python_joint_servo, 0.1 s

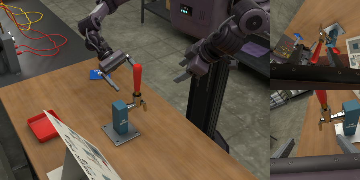R joints 38 53 -46 103 -60 23 -127, 448 -62 140, -4 88 -47, 96 -10 -27, 110. L joints 69 67 -46 114 -84 28 -98, 439 174 288, 4 -64 -77, 87 40 -29, 62. Torso joints 743. Base. Camera 1106 616 812, -57 -55 -61, -70 71 0
right.servo_j([0.663, 0.917, -0.805, 1.795, -1.043, 0.410, -2.213])
right.gripper.move(0.110)
left.servo_j([1.201, 1.167, -0.800, 1.982, -1.463, 0.481, -1.712])
left.gripper.move(0.062)
torso.move(0.743)
base.move(0.000, 0.000, 0.000)

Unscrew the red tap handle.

right.servo_j([0.660, 0.918, -0.805, 1.794, -1.042, 0.410, -2.216])
left.servo_j([1.479, 1.007, -1.087, 1.882, -1.459, 0.538, -1.891])
torso.move(0.744)
